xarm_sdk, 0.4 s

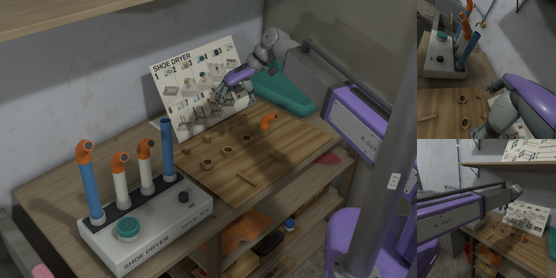R 501 513 248, -1 0 -100, -24 97 0, 81, tips 15 0 122, 24 95 122, 6 95 123, -9 31 78, -18 32 70. Base. Camera -578 339 918, 78 19 -60, 23 -97 0
arm.set_servo_cartesian([501.2, 512.9, 247.8, -179.9, -0.6, -166.3])
arm.set_gripper_position(736)
arm.move_thumb(15.0, -0.4, 121.9)
arm.move_index(24.1, 95.0, 121.7)
arm.move_middle(5.9, 95.3, 123.2)
arm.move_ring(-8.9, 31.4, 78.3)
arm.move_little(-18.0, 31.9, 70.0)
base.move(0.0, 0.0, 0.0)

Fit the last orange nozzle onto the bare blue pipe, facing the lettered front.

arm.set_servo_cartesian([600.3, 471.8, 203.3, -179.5, -0.4, -168.0])
arm.set_gripper_position(744)
arm.move_thumb(15.0, -0.7, 121.9)
arm.move_index(24.1, 95.2, 122.1)
arm.move_middle(5.8, 95.5, 123.2)
arm.move_ring(-8.9, 31.2, 77.5)
arm.move_little(-17.7, 32.1, 70.7)
